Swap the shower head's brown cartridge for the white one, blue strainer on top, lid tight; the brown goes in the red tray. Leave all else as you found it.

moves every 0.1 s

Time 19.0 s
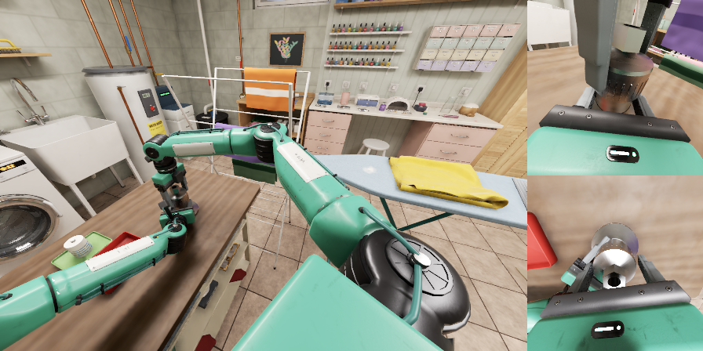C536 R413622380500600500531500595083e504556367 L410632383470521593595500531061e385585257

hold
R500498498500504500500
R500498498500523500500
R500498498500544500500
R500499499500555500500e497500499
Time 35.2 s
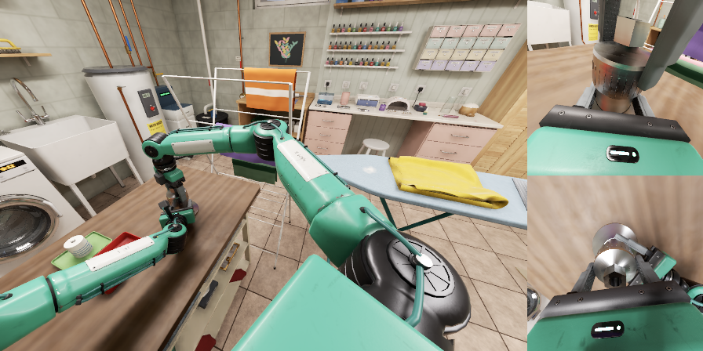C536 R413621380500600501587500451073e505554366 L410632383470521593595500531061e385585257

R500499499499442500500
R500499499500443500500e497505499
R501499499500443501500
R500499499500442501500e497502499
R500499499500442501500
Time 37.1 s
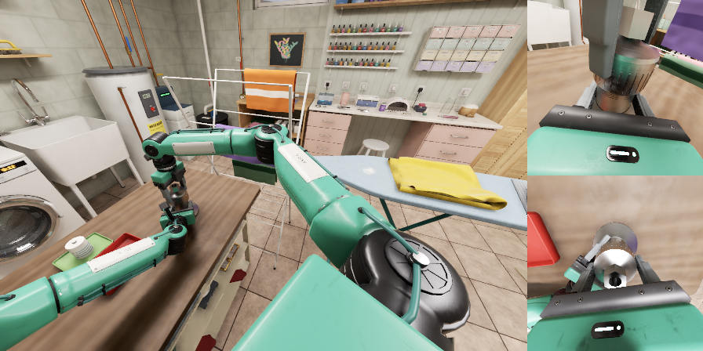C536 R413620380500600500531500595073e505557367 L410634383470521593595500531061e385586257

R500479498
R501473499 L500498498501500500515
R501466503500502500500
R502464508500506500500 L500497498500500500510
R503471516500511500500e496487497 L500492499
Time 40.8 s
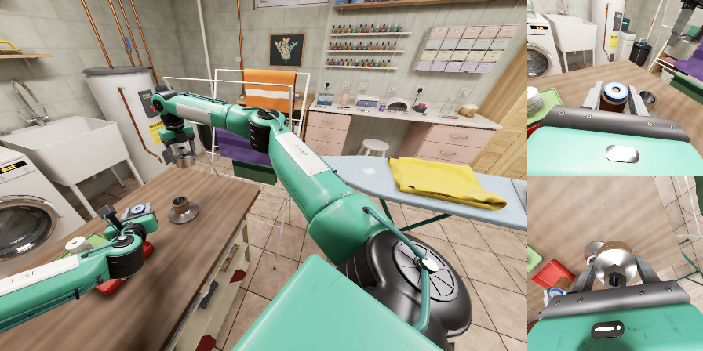C536 R418593406501600500574500567073e501546364 L393607349455521587589500546047e364566235

L475499451500493500500
L475500452500493500500
L477507454500493500500
L479515459500494500500e490508471
L488522474
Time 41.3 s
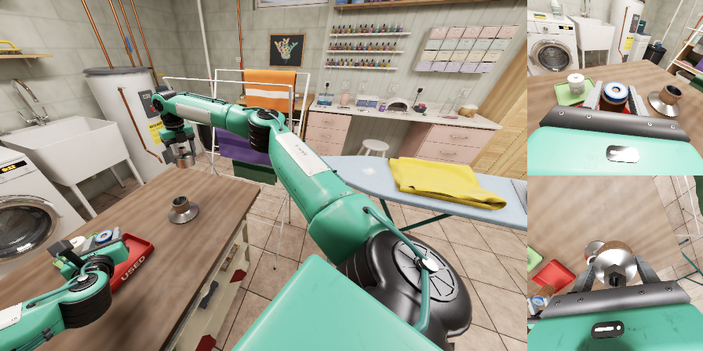C536 R418593406501600500574500567073e501546364 L381611327446521581583500555047e356567217

L496522490
L500515499
L501505500
hold
hold
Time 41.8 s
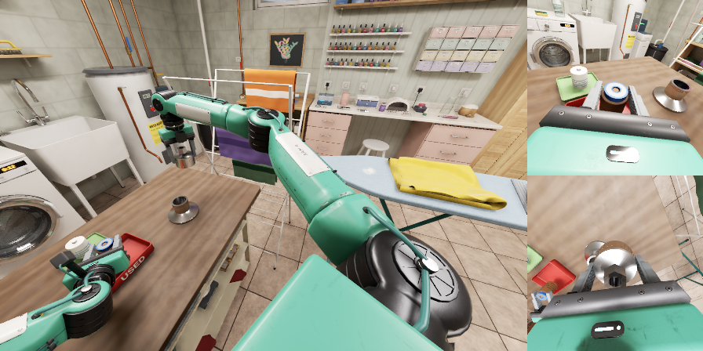C536 R418593406501600500574500567073e501546364 L381617326446521581583500556047e356571215

L501508499
L501518499
L501524499
L501523499
L501517499e504510506
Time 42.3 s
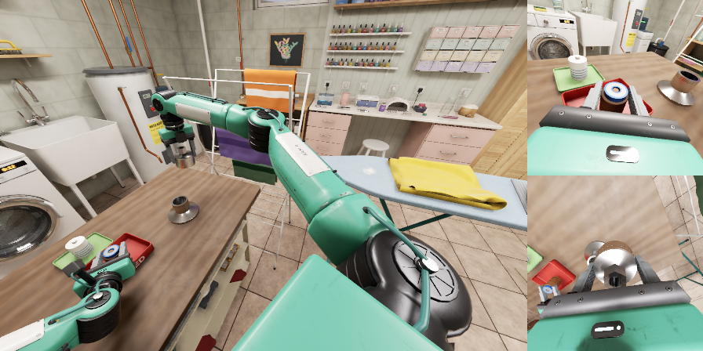C536 R418593406501600500574500567073e501546364 L381627326446521581583500556047e357577216

L501510499
L501504499
L501502499500500500513
L500500499
hold
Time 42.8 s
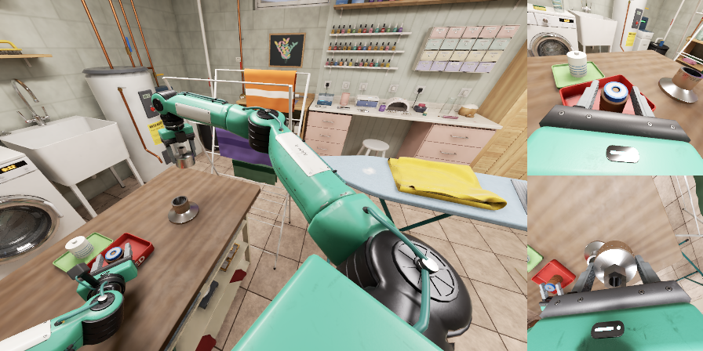C536 R418593406501600500574500567073e501546364 L381629326446521581583500556060e357578217

hold
hold
L501494498
L502490497
L502489498
L501492498
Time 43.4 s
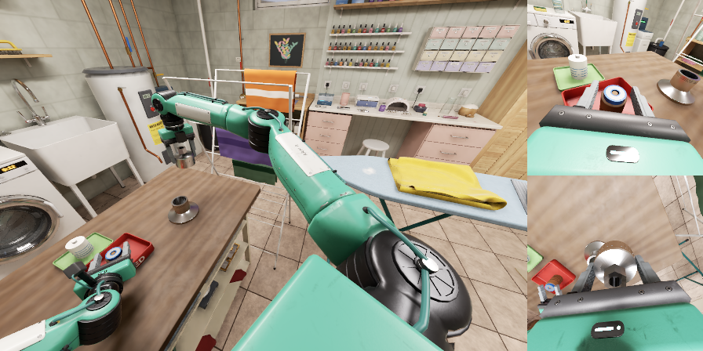C536 R418593406501600500574500567073e501546364 L381626326446521581583500556060e357577216

hold
hold
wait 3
L502499500
L502499500500500500475
hold
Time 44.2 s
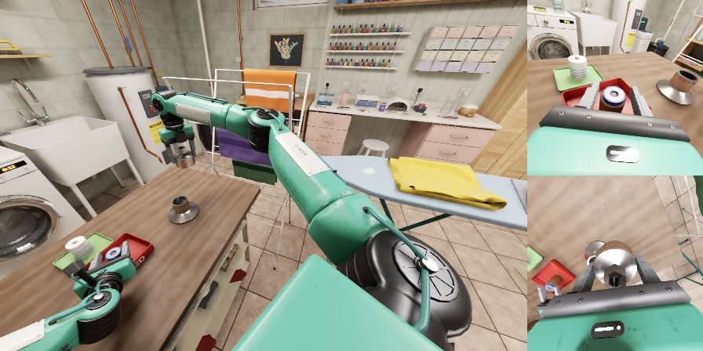C536 R418593406501600500574500567073e501546364 L381625326446521581583500556046e357577216

hold
hold
L501498499
L501496499
L501492499
L500487499
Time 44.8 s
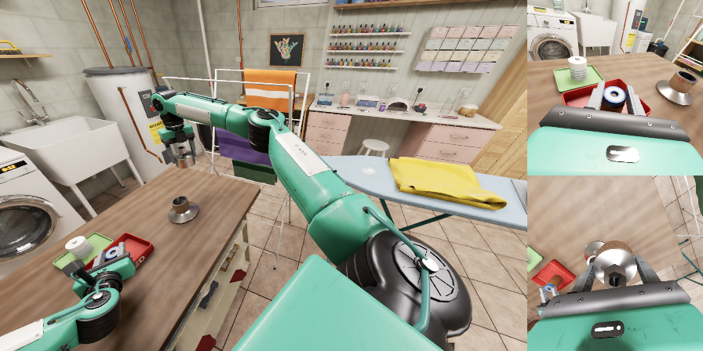C536 R418593406501600500574500567073e501546364 L382624326446521581583500556039e356576216

L498484498
L487489493500503500500
L473495487500506500500e490487468
L461499482501509500500e488486454
L457500480501511500500
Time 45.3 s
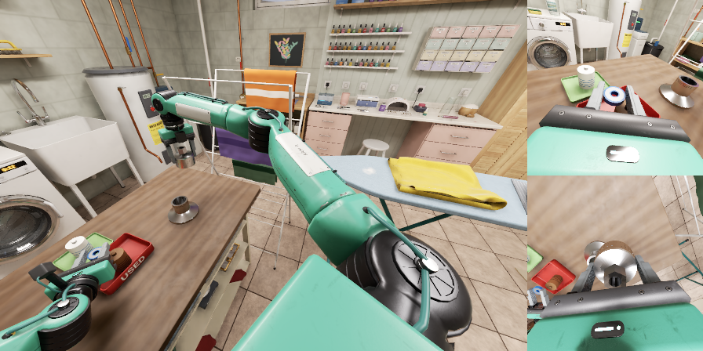C536 R418593406500600500574500567073e501546364 L372620322452521585587500549039e353570204

L455500479500511500500
R501499499 L457499479500511500500
L464499483500509500500
L474500487500507500500
L486499493
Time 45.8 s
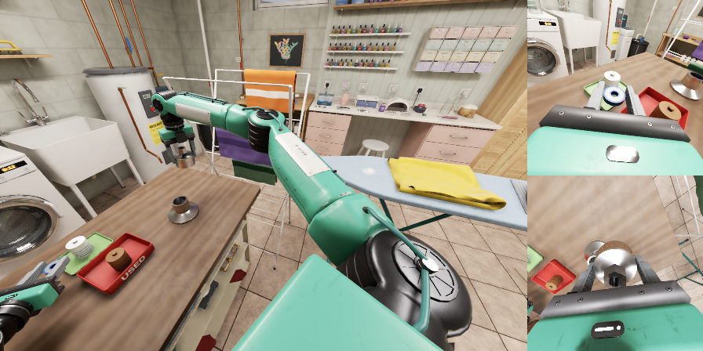C536 R418593406501600500574500567073e501546364 L352620313467521592594500533039e351568181

hold
hold
hold
hold
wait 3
L502500500
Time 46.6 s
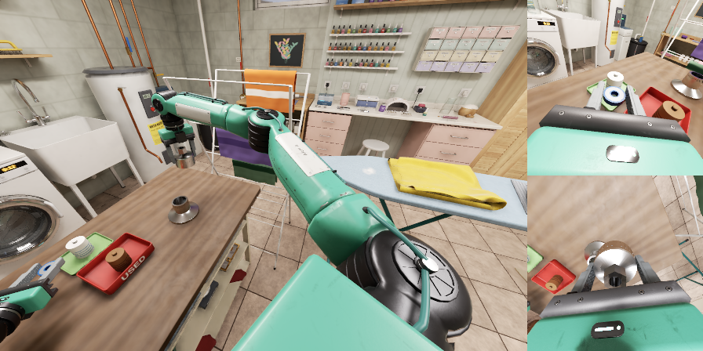C536 R418593406501600500574500567073e501546364 L350620312468521592594500533039e351568180

hold
L501499500
hold
hold
L498499510502500501500
L494499522505500502500
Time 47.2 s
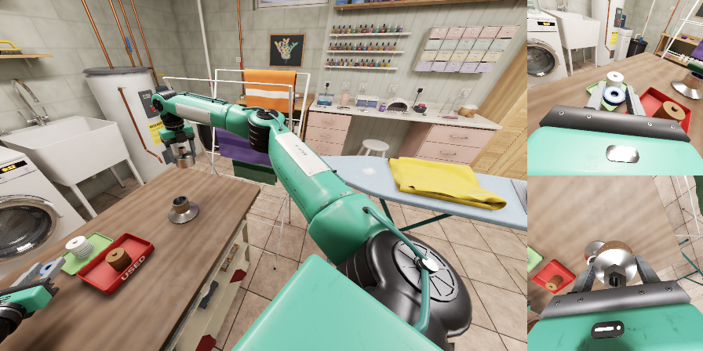C536 R418593406501600500574500567073e501546364 L350620314468519593594500533039e351569181

L491499533508500503500e501518529
L489499537509500504500
L490498535509500503500
L492499528507500502500
L495502520
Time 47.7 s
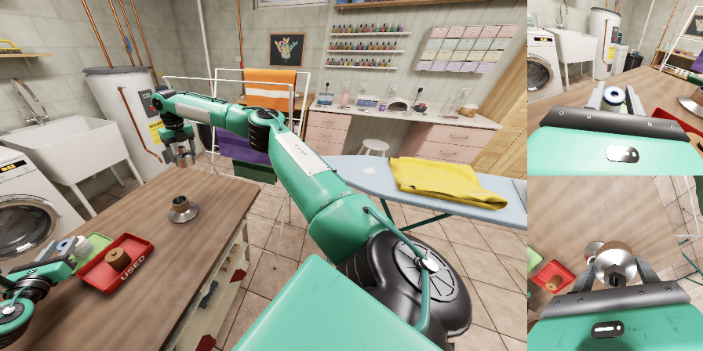C536 R418592406501600500574500567073e501546364 L345620331468505595595500532039e352578195

L496505514502500501500
L497506511
L497506509499500500500
L498505506493500498500
L500504502488500496500
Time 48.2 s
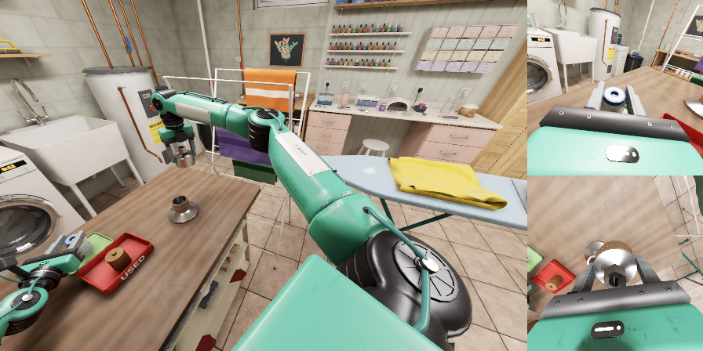C536 R418592406501600500574500567073e501546364 L343623337468507594595500532039e354581201

L502503499488500496500
L502503497491500497500
L501502497
L501500498498500499521
hold
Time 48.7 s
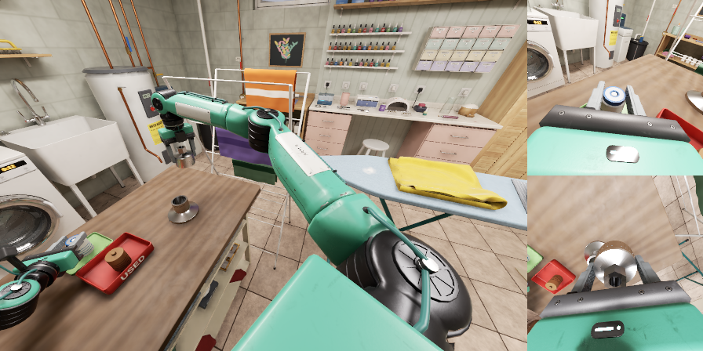C536 R418592406501600500574500567073e501546364 L343625337469521593595500532047e353572203

L500499499
hold
hold
L501503500
L500507500
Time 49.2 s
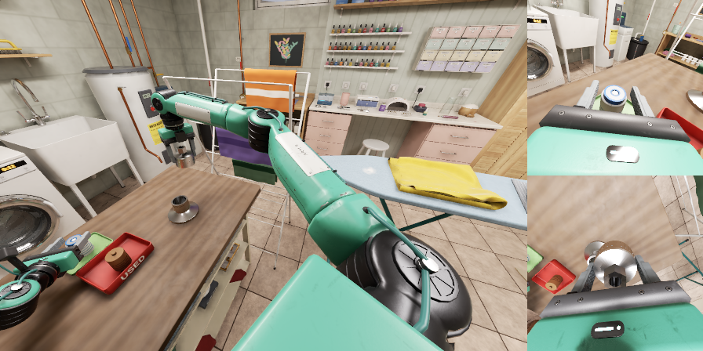C536 R418592406501600500574500567073e501546364 L343626337469521593595500532060e353572203

L500507501
L500503501
hold
hold
L501499499
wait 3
L501499500
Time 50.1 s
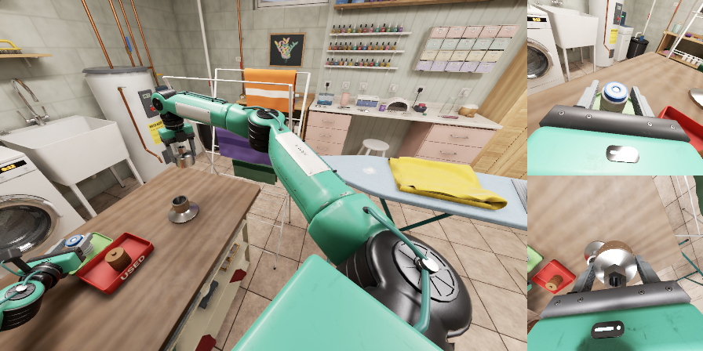C536 R418592406501600500574500567073e501546364 L343628337469521593595500532060e353574203

L501500500500500501483
L501500500
hold
hold
L501499500
L501495500
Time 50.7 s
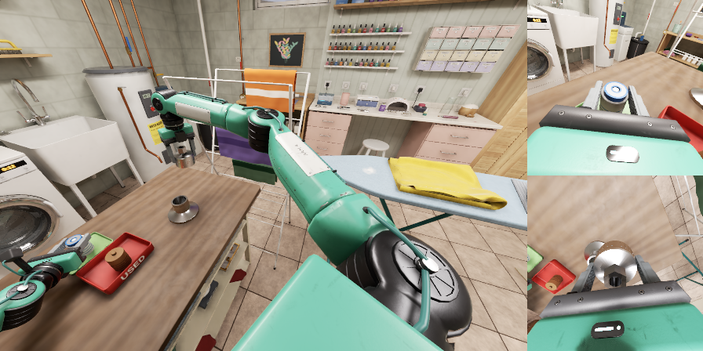C536 R418592406501600500574500567073e501546364 L343628338468521593595500532047e353575204

L501489500
L500481499
R502498499500500501500 L503476500e499483502
L514477508e501483512
L527480518e504486523
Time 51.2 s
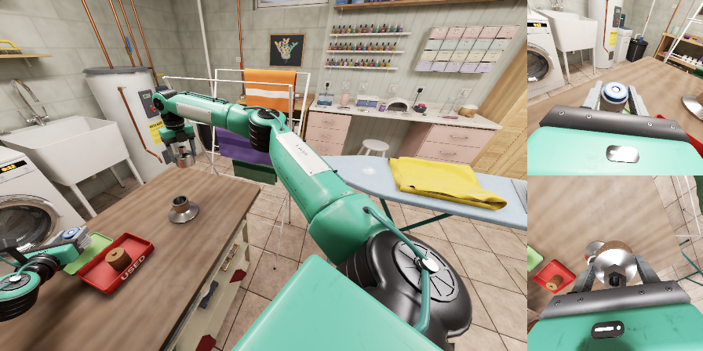C536 R418592406500600500574500567073e501546365 L346619340469521593595500532047e353567205

Re493499498 L538483524e508486532
L540481526e509484534
R501498498e495498498 L542481526501501500500e511486535
Re495503498 L542482526
L541480527
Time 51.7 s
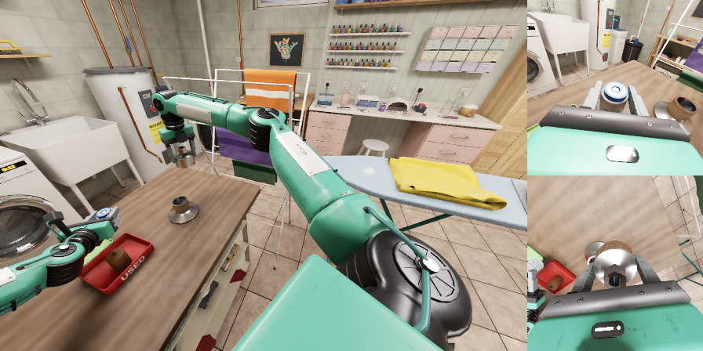C536 R418593406500600500574500567073e501545364 L367611354469520593595500531047e357560221

L541482526
L535484521500501500500
L526487516
L514491508
hold
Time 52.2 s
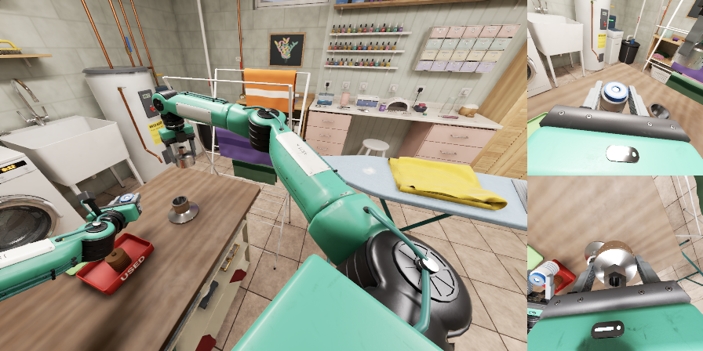C536 R418593406500600500574500567073e501546364 L380605363470521593595500531047e363556233

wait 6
L500499498
hold
L500498498
hold
hold
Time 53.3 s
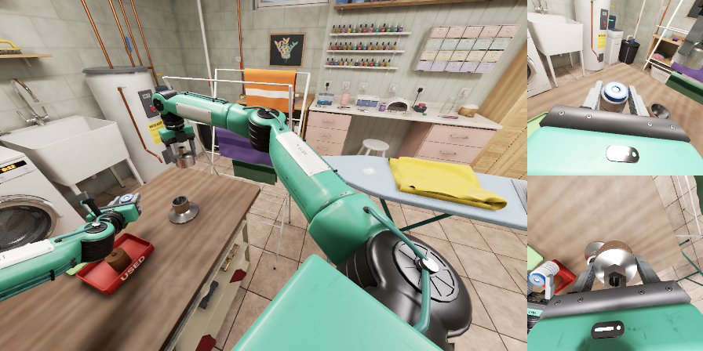C536 R418593406500600500574500567073e501546364 L380605362470521593595500531047e363556233

L508499504499500500500
L518500511498500500500
L528501518497500499500
L533501522497500499500
L535501523497500499500e525495534
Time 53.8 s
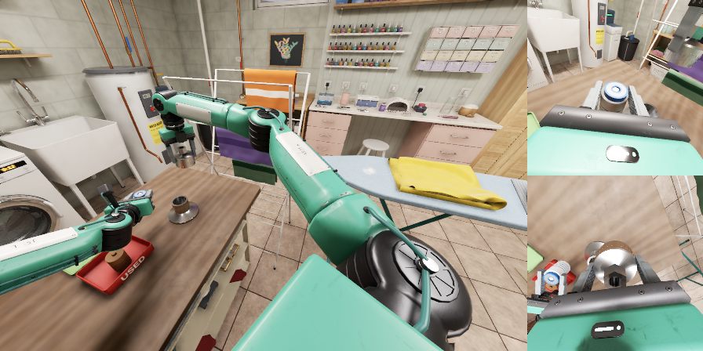C536 R418593406500600500574500567073e501546364 L390606369470525592595500531047e369554242

L535501523496500499500
L535501523496500499500
L534501522496500499500
L529501518497500499500
L522500513498500499500
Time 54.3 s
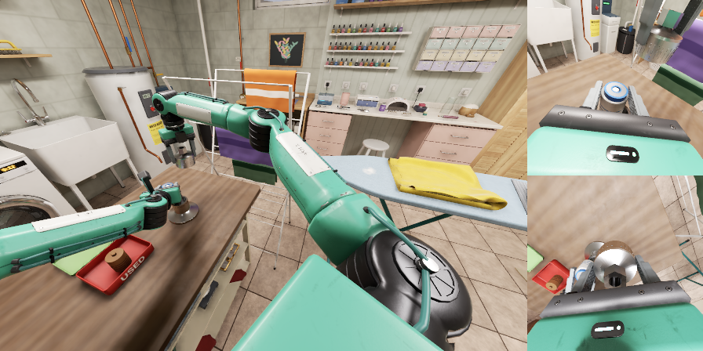C536 R418593406500600500574500567073e501546364 L407608382471532590595501531047e382552257

L512502506
L504506501
L500508498
L500508499
L500506500501500500500
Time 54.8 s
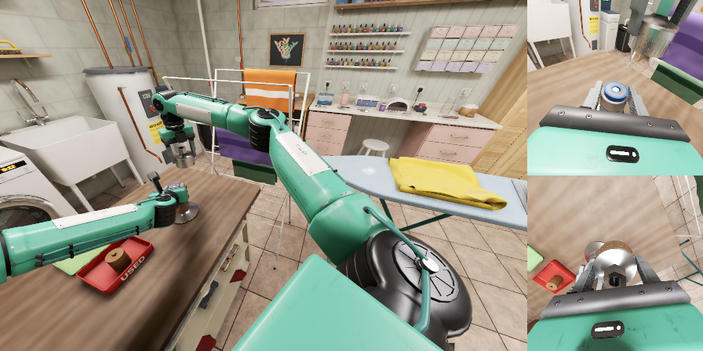C536 R418593406500600500574500567073e501546364 L410611384471532590595500531047e385555260

L499503501502500500500
L500502499504500501500
L501503496505500501500
L501506494506500502500
L501508495506500502500
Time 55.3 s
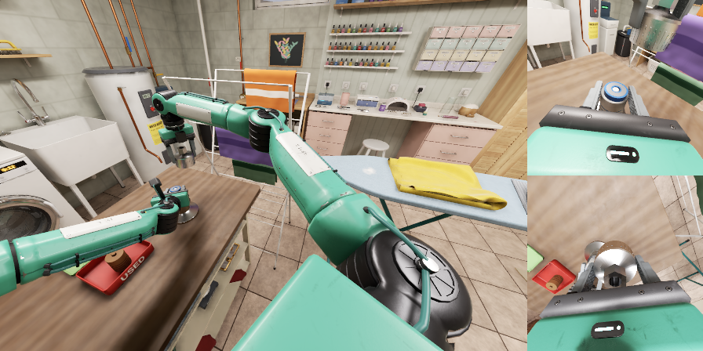C536 R418593406500600500574500567073e501546364 L410614383470526592595500531047e384561260

L501512496505500502500
L501513497503500501500
L501512497502500501500
L500509498
L500507498
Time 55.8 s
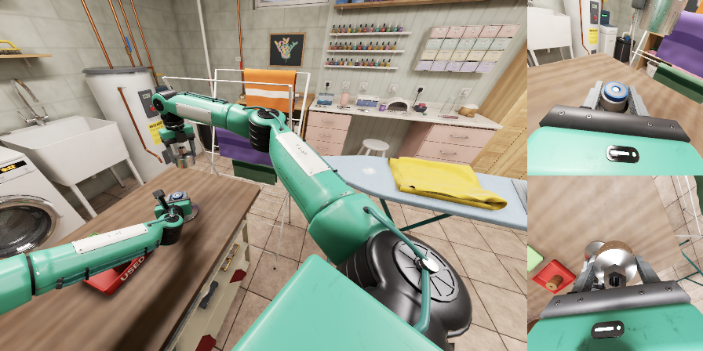C536 R418593406500600500574500567073e501546364 L411621383470520593595500531047e385568260

L500504498
hold
hold
hold
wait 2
L500499499500500500531
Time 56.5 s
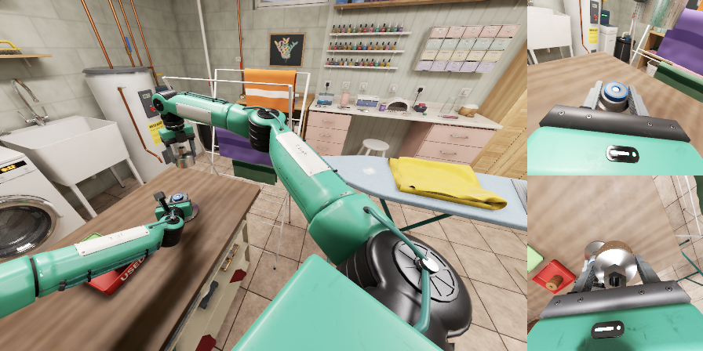C536 R418593406500600500574500567073e501546364 L410622383470520593595500531047e385570260

hold
hold
L500499498
R499499492500497500500 L500503498
R498500483500491500500 L500509499e504507503
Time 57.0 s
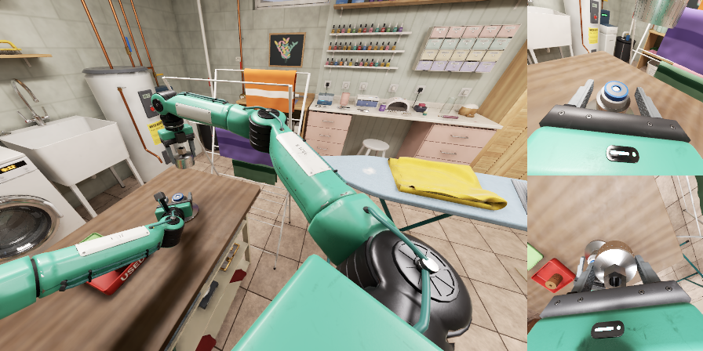C536 R417593404500600500572500570073e501546364 L410624383470521593595500531078e385570260

R496501474500486500500 L500515499e505511503
R496502469500483500500 L500518499e505513502
R495502467500482500500 L500519499
R495502467500482500500 L500518499
R495505467500482500500 L500513499
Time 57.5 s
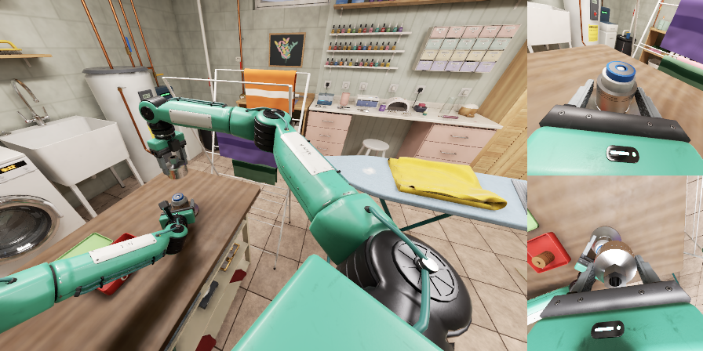C536 R415595389500600500547500588073e505546365 L410633383470521593595500531078e387576261

R495510469500482500500
R496517475500486500500 L501500498500500500470
R498524484500492500500e497510500
R499529492500496500500
R500527497
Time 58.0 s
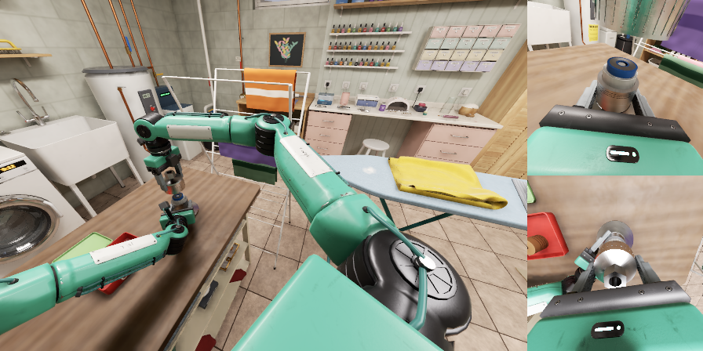C536 R413606381500600500530500595073e505550366 L410633383470521593595500531061e387577261

R500520498
hold
hold
hold
hold
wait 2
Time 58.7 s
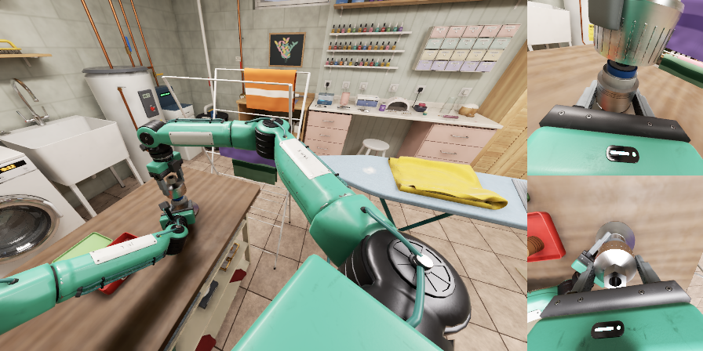C536 R413610380500600500530500595073e505553367 L410633383470521593595500531061e387577261

hold
R501503499
R501508499
R501513499
R500515499
R500515499
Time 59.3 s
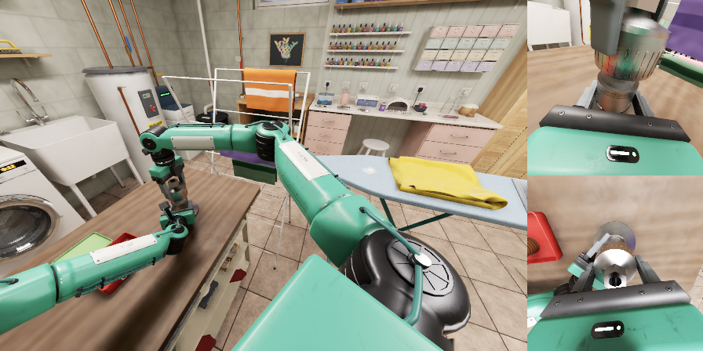C536 R413616381500600500530500595073e505556367 L410633383470521593595500531061e387577261

R500513498
R500509498
R500507498e496503499
R500503499e495501499
R500501499500504500500e496501498
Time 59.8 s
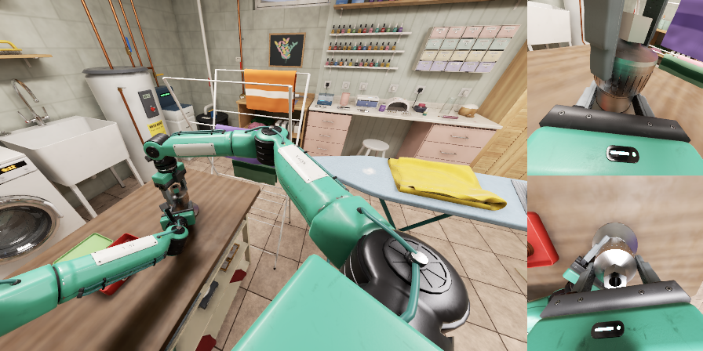C536 R413622381500600500530500595073e505559367 L410635383470521593595500531061e388578261

R501502499500524500500e498503499
R500502499500545499500
R500500499500556499500e496497498
R501500499501558499500
R501499499501558500500
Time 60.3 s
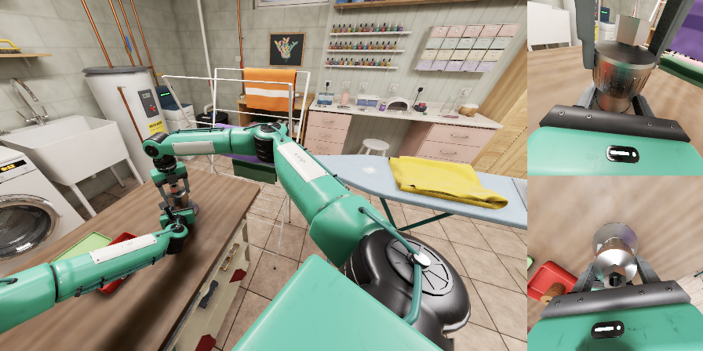C536 R413620381500600500586500550073e505556367 L411632383470520593595500531061e387576261

R501499499500559500500e497501500
R501499499500559500500
R501499499500558499500e496497498
R501500499500558499500
R501499499500558499500
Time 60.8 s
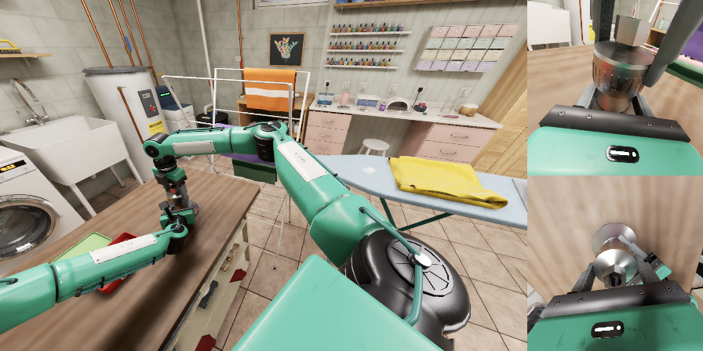C536 R413620381499600500587501450073e505555367 L410632383470521593595500531061e387576261

R501499499500558499500e496499499 L499499499500500500500
R502499499500558498500
R502499499499559498500e494498498
R502499499499559498500
R501499499499558499500e495498498
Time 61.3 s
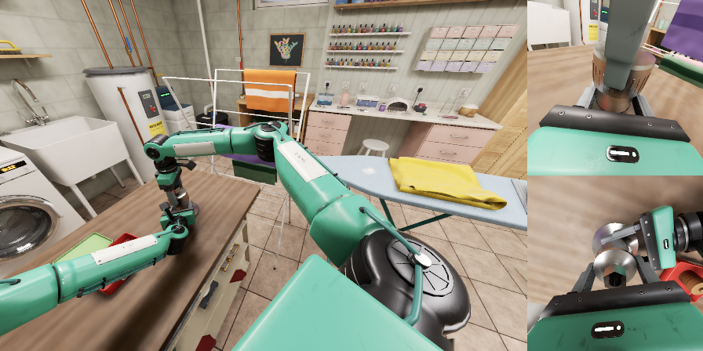C536 R413622381499600501500501400073e505555367 L410634383470521593595500531061e387577261

R501499498499558499500
R501499498499558499500e496499498 L499499498
R501500498498558499500
R501499498498558499500e495499498
R501499499499559500500
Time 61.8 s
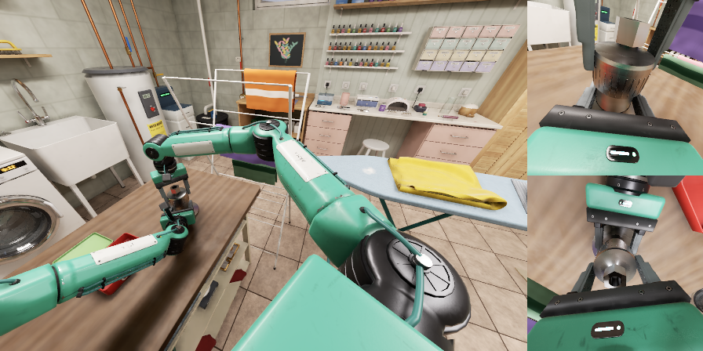C536 R413622381500600501414501449073e504554366 L410634383470521593595500531061e387578261

R501499499499559500500e497496498
R501499499499558500500
R501500498500558500500
R501500499500558500500e497498499
R501499499500558500500
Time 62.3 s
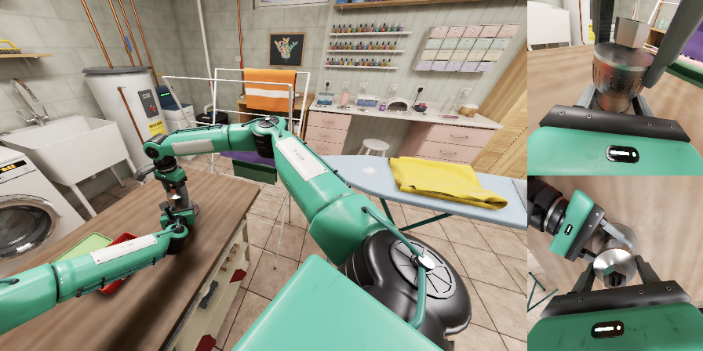C536 R413622381500600500413500550073e504551366 L410634383470521593595500531061e387577261

R501499499500558499500e496497498
R501500499500558499500
R501499499500555499500e495495497
R501499499499535499500
R501499498499514499500
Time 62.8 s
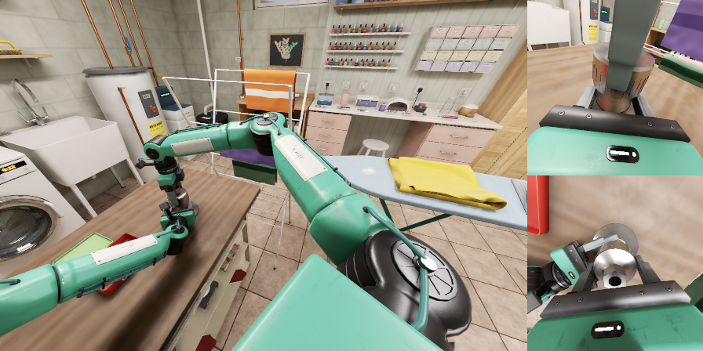C536 R413623381500600500487499599073e503549366 L410634383470521593595500531061e387577261

hold
hold
R501500499499500499510
hold
R501499498
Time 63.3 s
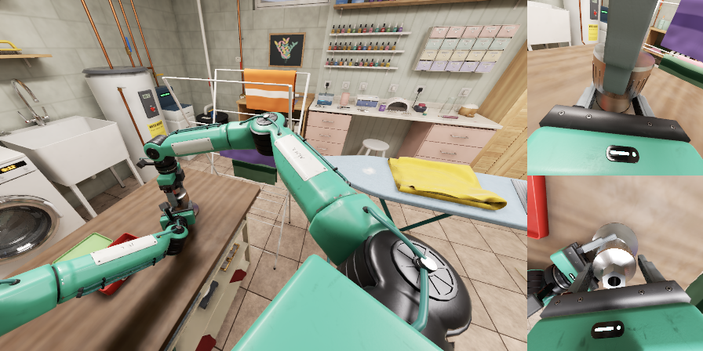C536 R413623381500600500490500599083e503549366 L410634383470521593595500531061e387577261

hold
R500498498500496500500
R500499498500477501500
R500499499500456501500
R500499499500445500500e497505499
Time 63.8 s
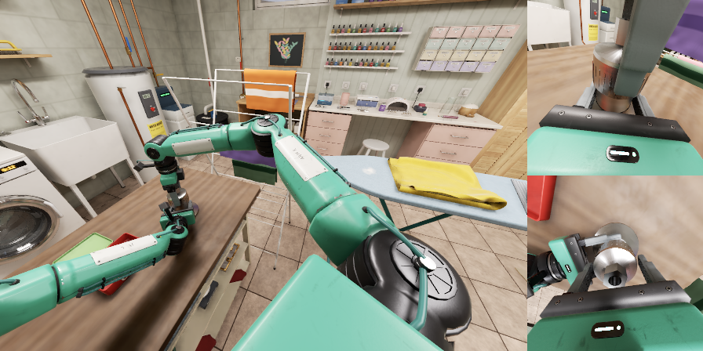C536 R413623381500600500459500591083e504551366 L410634383470521593595500531061e387577261

R500499499501443500500
R500498498500443501500
R501499498500443501500e498508501
R500499499500443500500
R500499498500443500500e496505499
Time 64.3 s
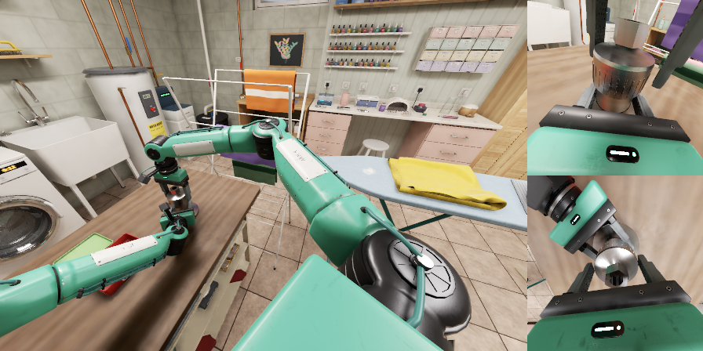C536 R413623381500600500401500512083e504553366 L410635383470521593595500531061e387578261

R500499498500443501500
R500498499500443501500e498503499
R500499499500443501500
R500499499501443500500
R500499498501443500500e497504499
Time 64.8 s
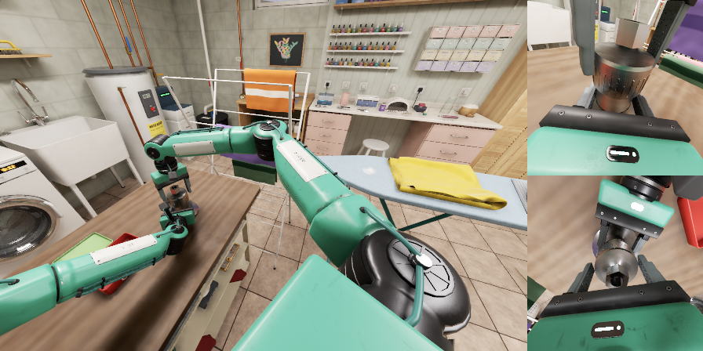C536 R413622381500600500438500421083e504555367 L410634383470521593595500531061e387577261

R501499498500443500500
R500498499500443501500
R500499499500443501500e497503499
R500499499500443500500
R500498499501443500500
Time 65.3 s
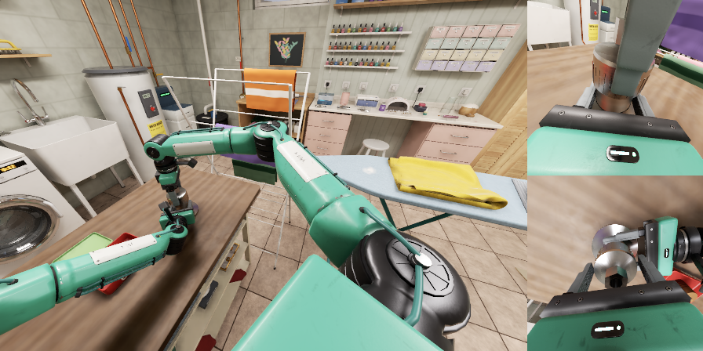C536 R413622381500600500535500406083e504555367 L410633383470521593595500531061e387577261

R500499498500444501500e498506500
R501499498500444501500
R500499499500443501500e497503499
R500500499501446500500
R500498499501466500500
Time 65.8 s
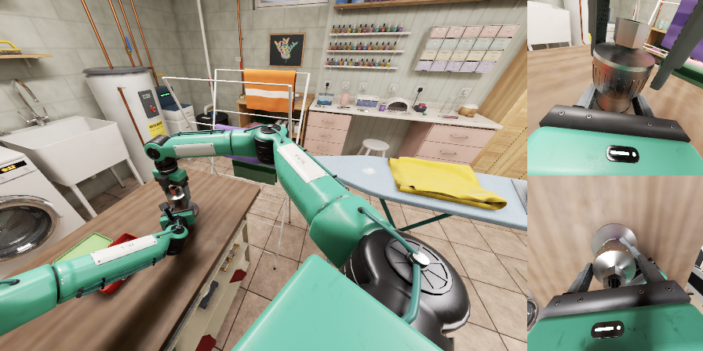C536 R413623381500600500598500480083e505557367 L410634383470521593595500531061e387577261

R501499498500487500500
hold
R500499499500500500477
hold
hold
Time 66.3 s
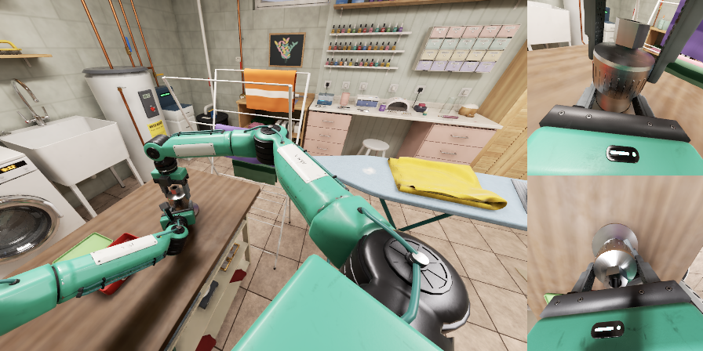C536 R413623381500600500600500491073e505558367 L411634383470521593595500531061e387577261

hold
R501498498500504500500
R501499498500523500500e497498499
R501499498500544500500
R501499498500555499500
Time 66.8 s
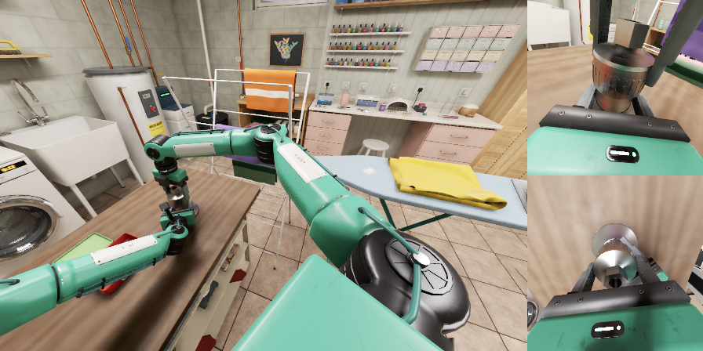C536 R413623381500600500592500461073e505557367 L411634383470521593595500531061e387577261

R500499498500557499500e496498498
R500499498500557499500
R500499499500557499500
R500499499500557499500e495498498
R500499499499557499500
